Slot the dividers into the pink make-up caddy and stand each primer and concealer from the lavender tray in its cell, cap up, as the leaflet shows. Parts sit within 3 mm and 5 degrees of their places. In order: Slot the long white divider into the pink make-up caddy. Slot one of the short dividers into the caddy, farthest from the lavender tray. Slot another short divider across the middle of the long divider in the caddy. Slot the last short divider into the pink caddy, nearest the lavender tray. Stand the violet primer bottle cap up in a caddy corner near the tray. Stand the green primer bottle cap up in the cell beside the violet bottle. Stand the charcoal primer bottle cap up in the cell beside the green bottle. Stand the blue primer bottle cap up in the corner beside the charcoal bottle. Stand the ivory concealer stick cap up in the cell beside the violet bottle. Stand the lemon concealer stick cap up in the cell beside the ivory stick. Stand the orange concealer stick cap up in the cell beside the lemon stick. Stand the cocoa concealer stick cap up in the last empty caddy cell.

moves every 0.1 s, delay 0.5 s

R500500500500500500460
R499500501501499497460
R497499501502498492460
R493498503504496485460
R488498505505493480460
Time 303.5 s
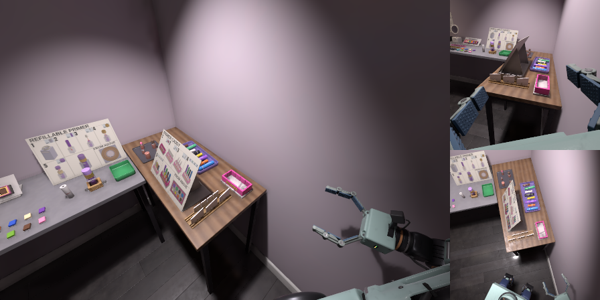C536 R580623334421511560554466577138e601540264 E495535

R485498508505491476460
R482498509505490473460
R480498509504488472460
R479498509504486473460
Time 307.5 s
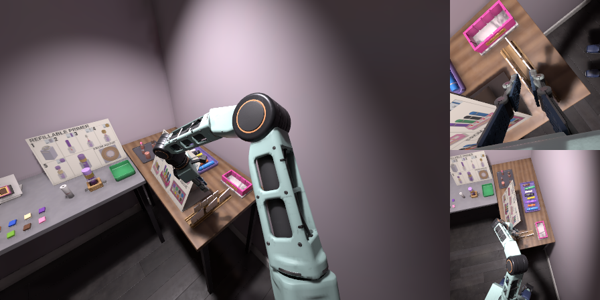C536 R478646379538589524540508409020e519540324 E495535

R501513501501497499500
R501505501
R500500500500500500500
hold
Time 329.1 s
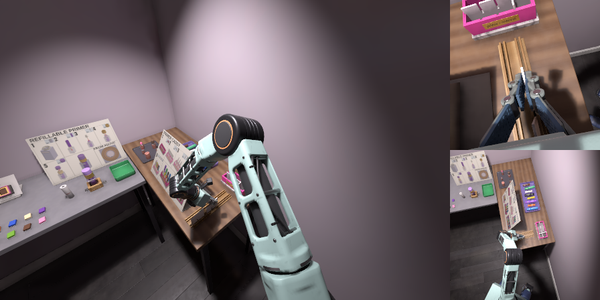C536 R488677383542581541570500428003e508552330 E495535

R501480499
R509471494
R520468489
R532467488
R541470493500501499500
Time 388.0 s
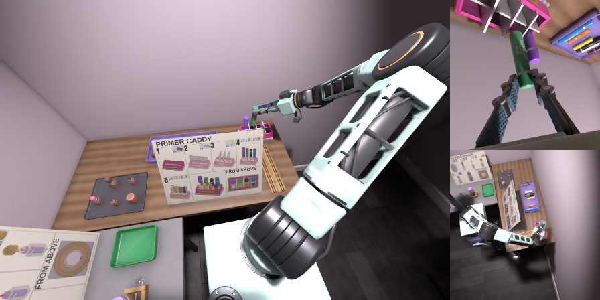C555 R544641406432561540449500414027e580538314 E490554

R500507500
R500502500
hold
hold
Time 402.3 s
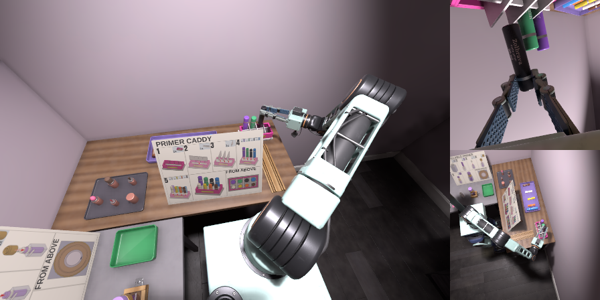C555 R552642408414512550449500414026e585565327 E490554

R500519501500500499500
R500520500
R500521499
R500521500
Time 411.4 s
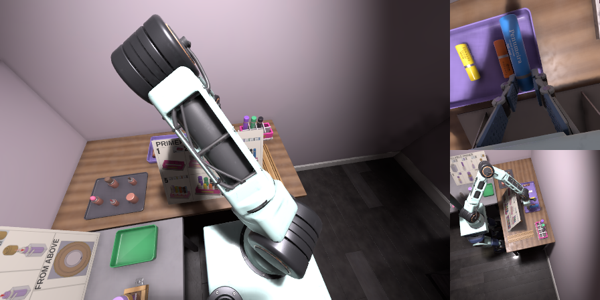C555 R485663378497599513599501515026e477532307 E490554

R518470508509473502500
R517475508509475502500
R517478508510476501500
R517481507510478501500
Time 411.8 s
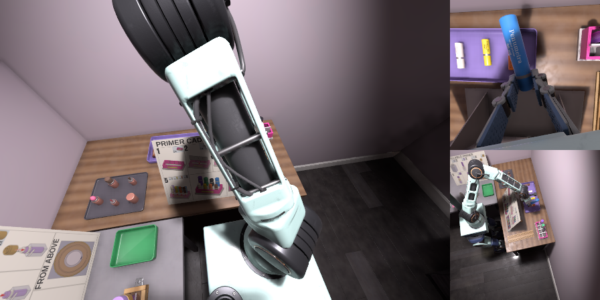C555 R490639379489598518590502543026e492517298 E490554

R517483507511478501500
R517485507511478500500
R516486507512479500500e511498500
R516487507512480500500e510499501
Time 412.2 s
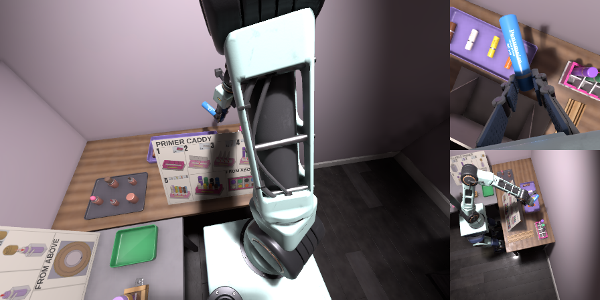C555 R498626382477594524565497576026e508509294 E490554

R516489507512480499500
R518489508513480499500
R517490507514480499500
R517490507515480499500
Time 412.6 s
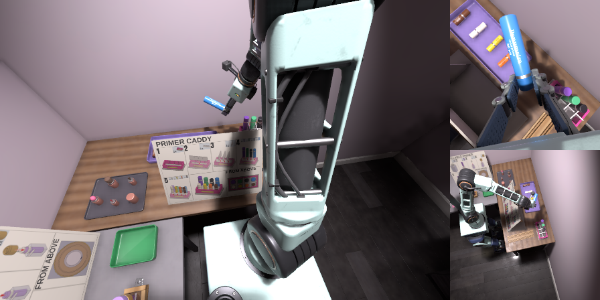C555 R505618385467590530536483592026e517507293 E490554

R517491507516480498500
R518492508516480498500
R518493508517481498500
R518493508518481497500
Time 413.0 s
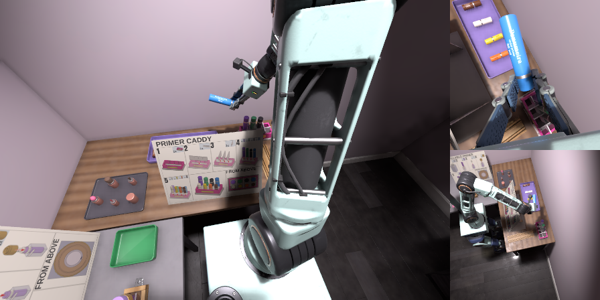C555 R512613388457584534507466594026e522507294 E490554

R519494508519481497500
R519495508520481497500
R519496509521482497500
R520496509522482496500
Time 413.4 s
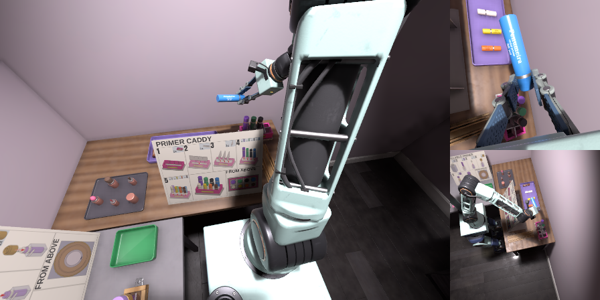C555 R520609392448576539479445581026e527508297 E490554

R521497509523482496500
R520499509524483496500
R520500509525484495500
R520501508526484495500
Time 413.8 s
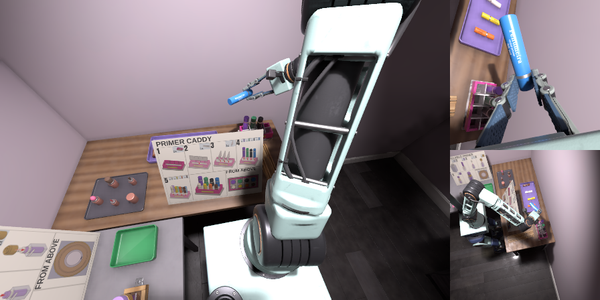C555 R528606395440567543456427553026e533510303 E490554

R521502509527485495500
R521504509527486495500e522522519
R521506509528487494500
R520508509528488494500
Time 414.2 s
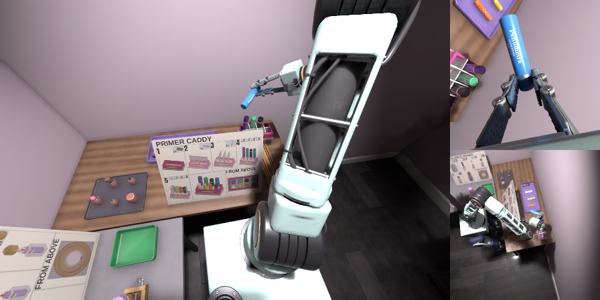C555 R537605399431556546442419511026e541516310 E490554

R520511509528490494500
R519515509529491494500
R517521508530491494500
R518527508529493494500
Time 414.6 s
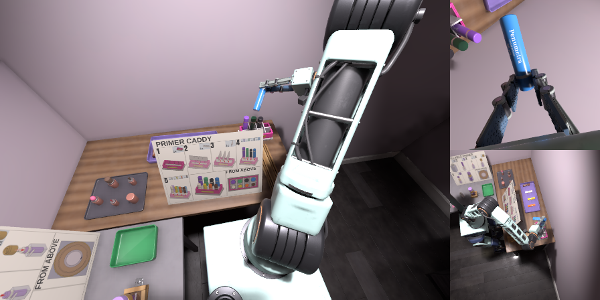C555 R546605403424542549439429466026e551524318 E490554

R515536507526495495500
R510542505522496496500
R505541502514498497500e514540512
R502534500506500498500
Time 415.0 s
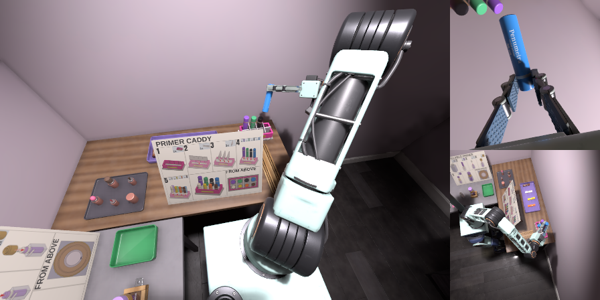C555 R555610407418528550442458430026e562535325 E490554

R500527500503501499500
R501521500
R501512500500500499500
hold
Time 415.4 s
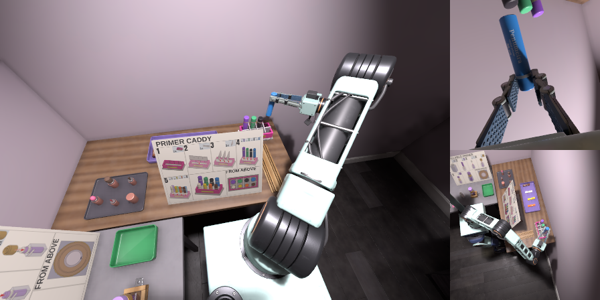C555 R561626410415515550449493414026e574555331 E490554

hold
hold
R500506501
R499513502500499500500
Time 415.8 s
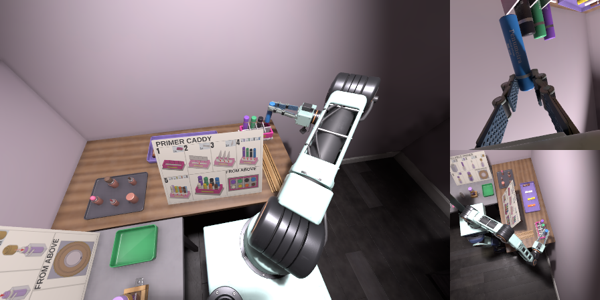C555 R562638410415512551449500414026e577566334 E490554

R499518501
R500520500
R501520500
R501520500
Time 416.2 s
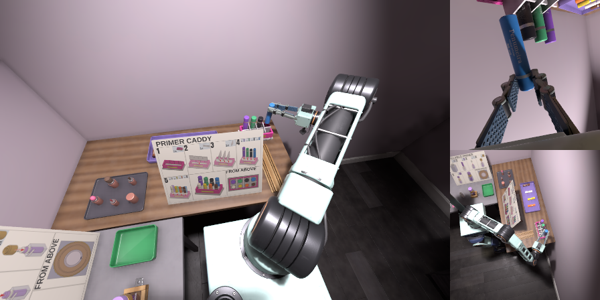C555 R562639410415513551449500414026e577566334 E490554

R500520500
R500519500
R500514500
R500507500
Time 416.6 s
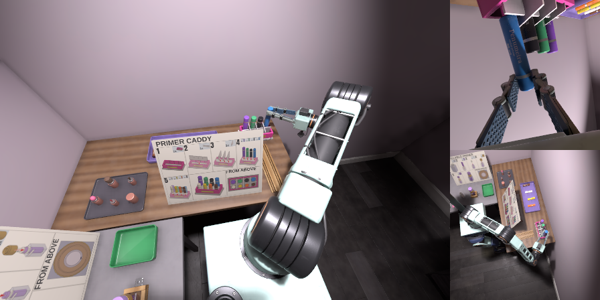C555 R561646410414513550450500413026e578572335 E490554

hold
hold
R500501500500500500510
hold
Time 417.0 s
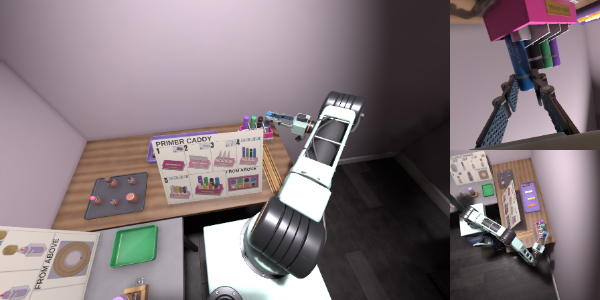C555 R562655410414513550450500413026e580580336 E490554

hold
hold
hold
hold
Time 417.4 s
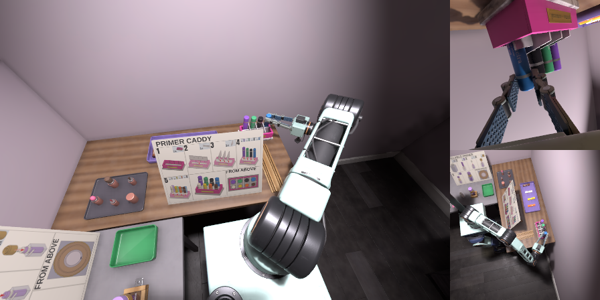C555 R562657410414513550450500414026e580581336 E490554

R507492496e500495500
R513482492
R512468492
R508456494499500499500
R504448496497500498500
R500444496496501497500e484447490
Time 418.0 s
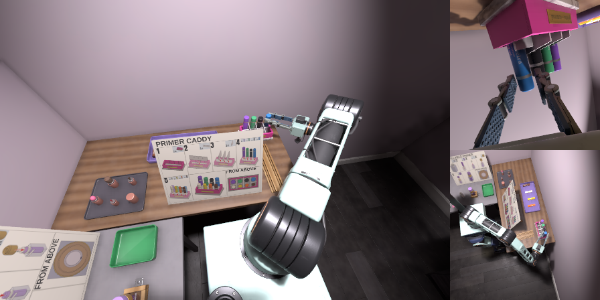C555 R562657410414513550450500414036e580582336 E490554

R493442493493503495500e473437487
R485444490490504492500
R476450488486506489500
R467455487483509487500
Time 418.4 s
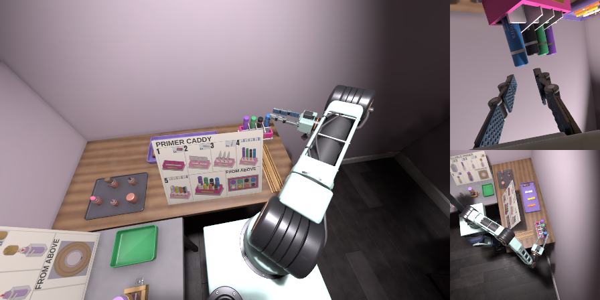C555 R566644407415514550449500414036e580571334 E490554

R457462485482510486500
R452470484482511485500
R453478486483512486500
R455483487485511487500
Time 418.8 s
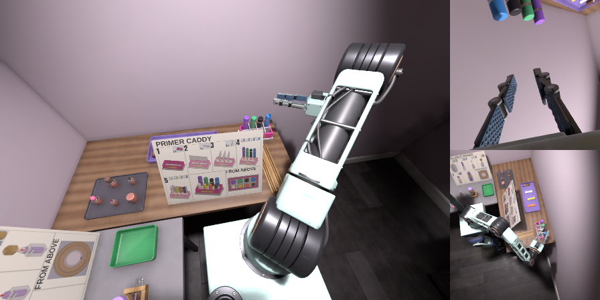C555 R564619404419526553444495417036e569543327 E490554

R460488489487510489500
R464492491490509490500
R468495493492508492500
R470496493492507493500
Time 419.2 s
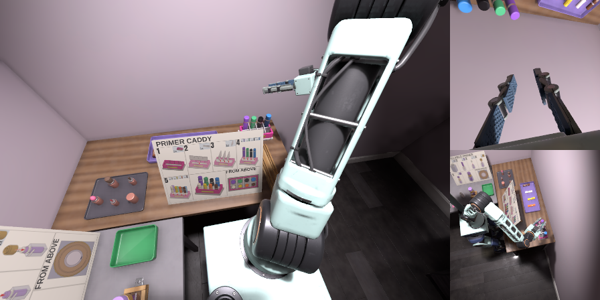C555 R546603398437556554429488430036e543513307 E490554

R472497494493507493500
R472498494494507494500
R473499494494506495500
R474499494495506494500
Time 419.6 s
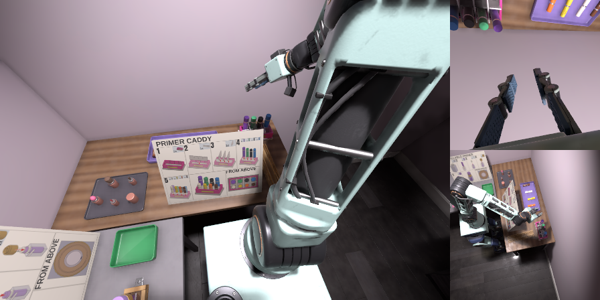C555 R528597393457575550417490445036e530504286 E490554

R473500494495506494500
R470501493495507494500
R469504492495507494500
R466505492494508493500
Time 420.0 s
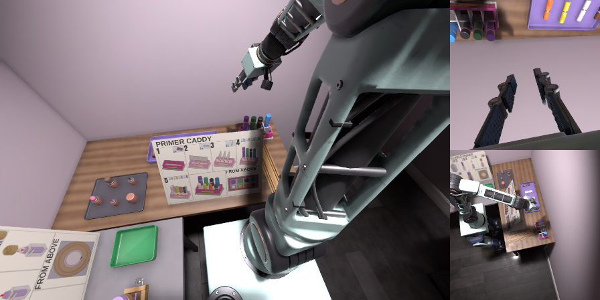C555 R516596390471584546411494455036e527502278 E490554

R461506491494508493500
R455509490494509492500
R449512488494509491500
R445515487494509491500
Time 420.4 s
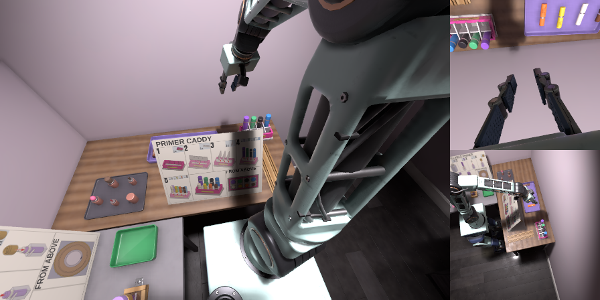C555 R504596388483589542407499464036e524502277 E490554

R445520487495508493500
R446523487497506495500e456519515
R447526488498504497500
R448530488499502499500
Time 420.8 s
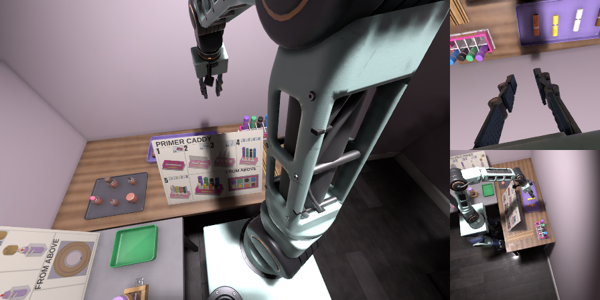C555 R487598384499594535403508476036e516504282 E490554

R453535489
R456539490
R461545491
R468549492
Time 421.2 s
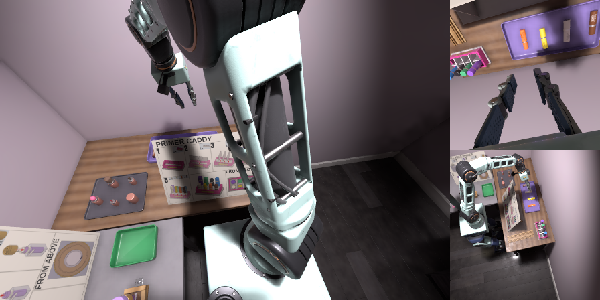C555 R463606379514595527403518487036e498511290 E490554

R476553495
R483556497
R491553499500500501500
R496547499
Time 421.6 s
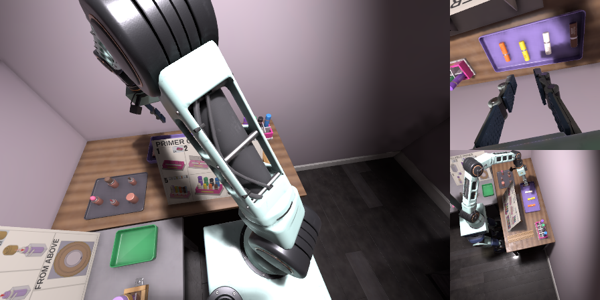C555 R442621374516595526403520488036e482520294 E490554

R499542499
R500537500
R500531501
R500523501
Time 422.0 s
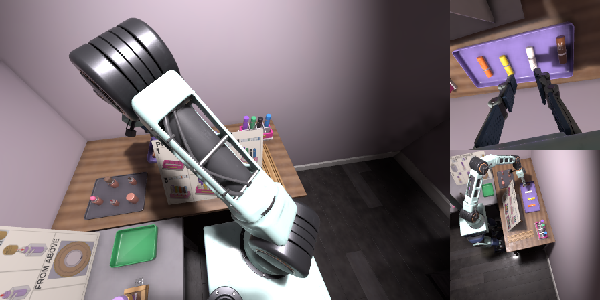C555 R430644372516595526403520488036e470533299 E490554

R500513500
hold
hold
hold
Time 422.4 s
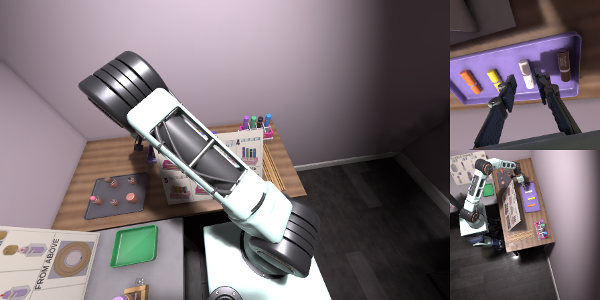C555 R429663372516595526403520488036e464543302 E490554

R505504502500500500491
R509509504
R508514503
R503516502
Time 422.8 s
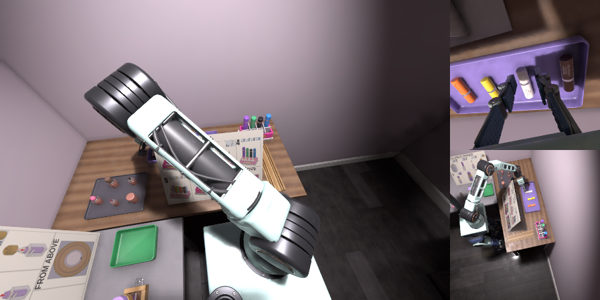C555 R429670372516595526403519488036e462547303 E490554

R501511501
hold
hold
hold
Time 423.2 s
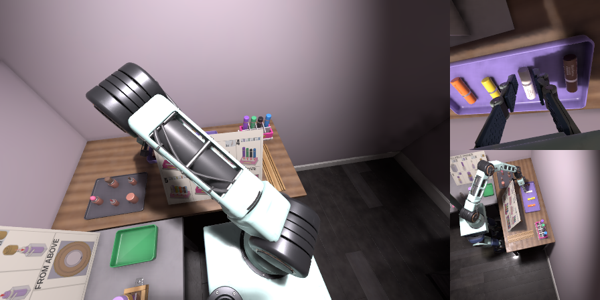C555 R431672373515595526403519488027e462547304 E490554

R499500500500500500473
hold
hold
hold
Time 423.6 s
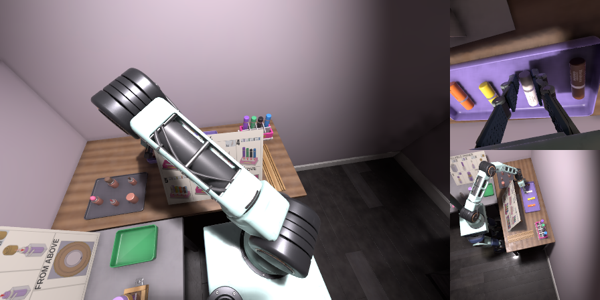C555 R432676373516595526403519488027e461550305 E490554

hold
hold
hold
hold
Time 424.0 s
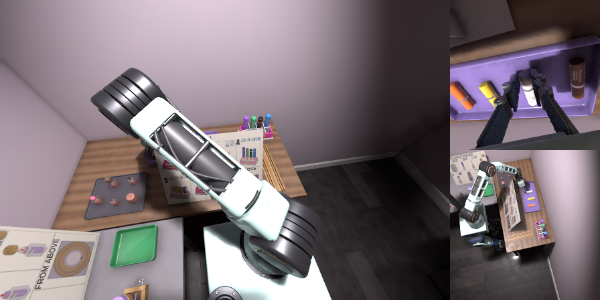C555 R432676373515595526403519488022e461550305 E490554

R500489500
R501477500
R503463501498504501500
R506454503496508502500
R512447506493514502500
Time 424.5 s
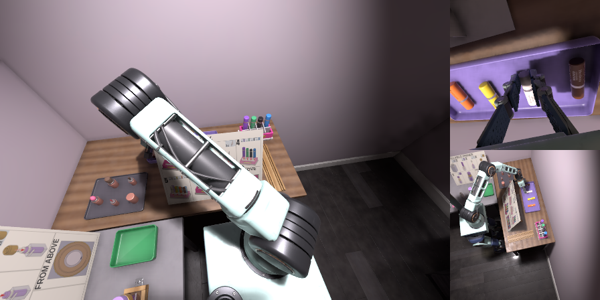C555 R432676373515595526403519488020e461550305 E490554

R519445508492519502500
R526447509492522503500
R531449510493525503500
R536454511494527503500
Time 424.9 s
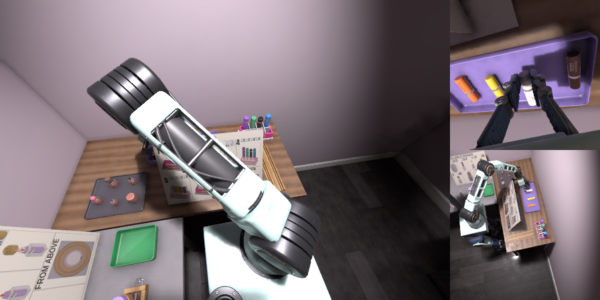C555 R432667374515596525402518490020e464544304 E490554

R539457512496529503500
R542461513497530503500
R545464513499531504500
R546470512501531504500
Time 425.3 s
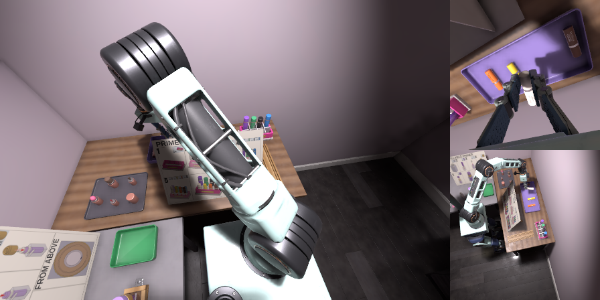C555 R440644376516598511402514515020e475533306 E490554

R546475511502530505500
R544481511503529506500
R545486511504529507500
R544491510505528509500
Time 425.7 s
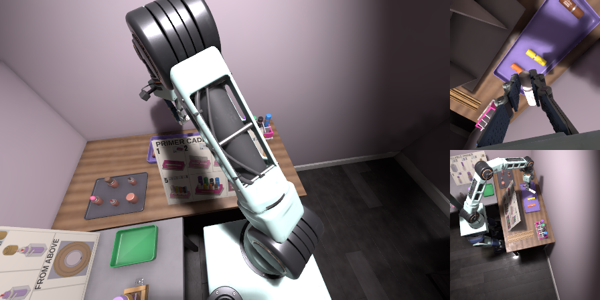C555 R457625381512599499416511554020e486526308 E490554

R543494509507528512500
R541498508509526514500
R540502507509525516500
R538506506510523518500
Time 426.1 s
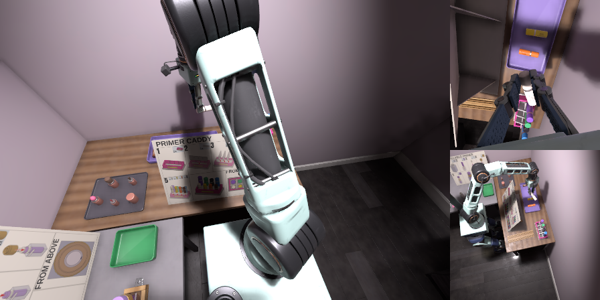C555 R477613385502600499449502586020e497518305 E490554

R534509506510521519500
R530510505510518518500
R525511504509514517500
R522512505508512516500
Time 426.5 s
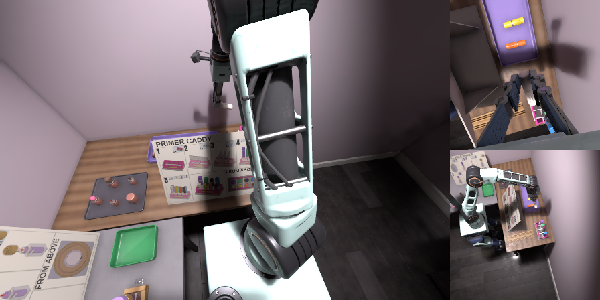C555 R496611389486598511490487599020e509511299 E490554

R522513508507511516500
R521514508507510517500e514509521
R521516507508511519500e516513527
R523521504509512522500e523521536
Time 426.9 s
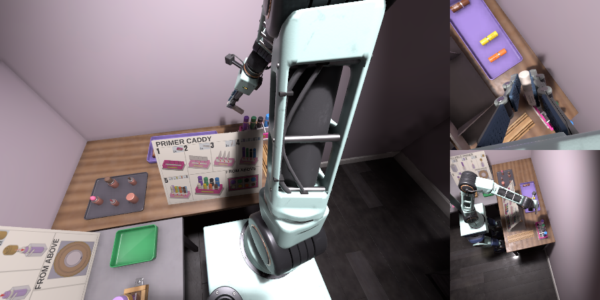C555 R510615391466588533527475593020e521507295 E490554

R524526502510512524500
R522531500509511525500
R518534498508509524500
R514534498507508521500
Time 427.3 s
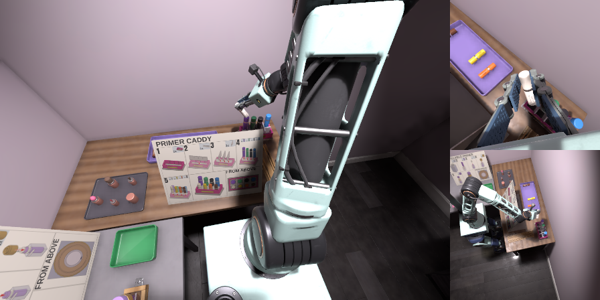C555 R520621394453573549548475584020e529509301 E490554

R510532499504506516500
R505526499502503510500
R501518500501501505500
R499510499
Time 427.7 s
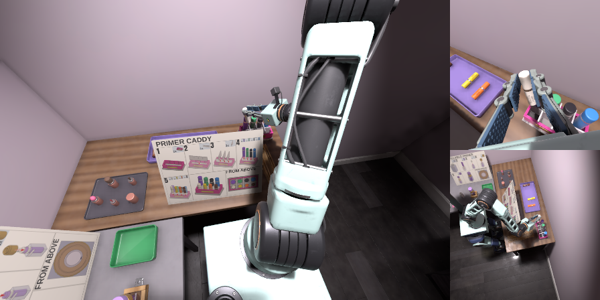C555 R529631395442546567569485571020e541522319 E490554

hold
hold
R500500500
R500502500
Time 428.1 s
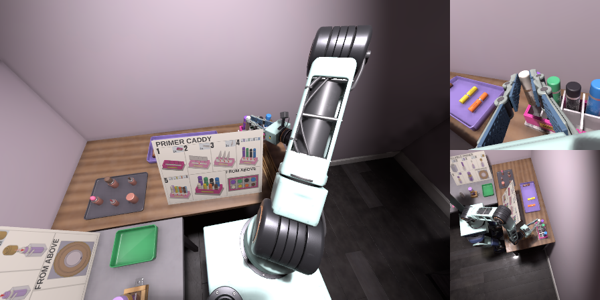C555 R534645394439525575577499564020e556543333 E490554

R501508501
R501516501
R501521500
R501522500
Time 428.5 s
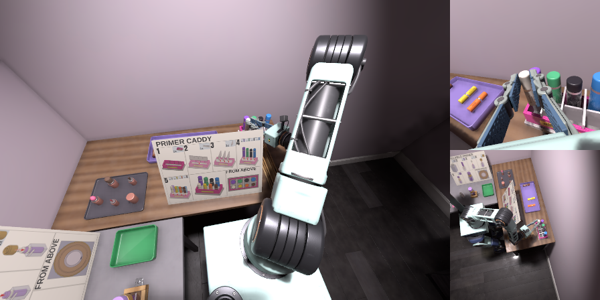C555 R534647394439525575577500563020e557545335 E490554

R501523500
R500523500
R500515500
R500507500e497507504
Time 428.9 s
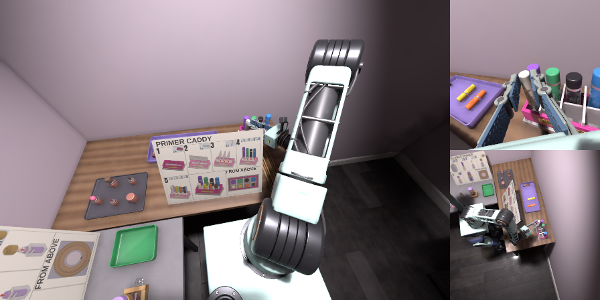C555 R534651394438525575577500564020e558549336 E490554

hold
R499502500
hold
hold
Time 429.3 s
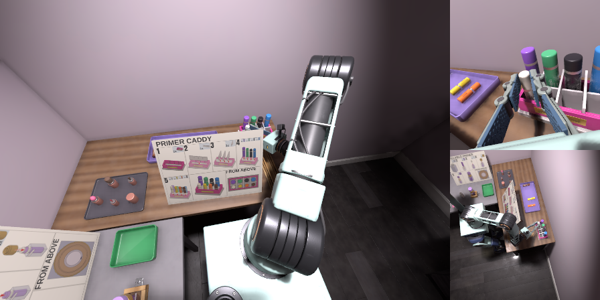C555 R535661394438525575577500564020e560558340 E490554

R500502500499500500515
hold
hold
hold
hold
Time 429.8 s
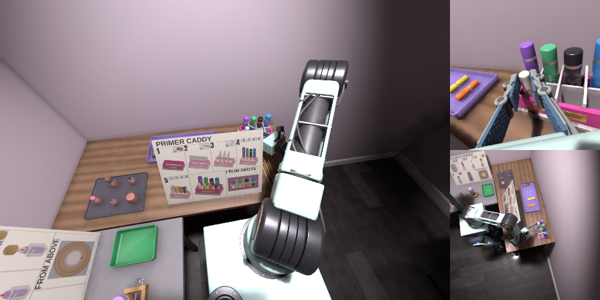C555 R535663395439524575577499563020e560560341 E490554

hold
hold
hold
R504492494
